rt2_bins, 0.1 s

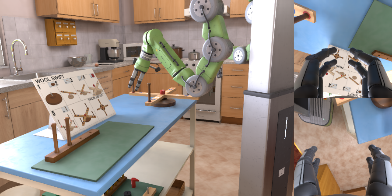R 454 -264 978, 1 3 -100, 97 23 2, 126, tips 18 -74 147, 18 74 147, -18 74 147, -18 -74 147. L 414 349 994, 37 22 -90, -73 67 -14, 32, tips 18 24 147, 18 -24 146, -18 -24 147, -18 23 147. Base. Camera -626 1009 1209, 80 -56 -22, -58 -81 -3

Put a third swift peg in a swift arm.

0 128 128 128 128 128 128 0 128 128 128 128 128 128 128 128 128 128 128 128 121 146 128 128 130 133 191 128 128 128 128 128 128 128 128 128 128 128 128 128 128 128
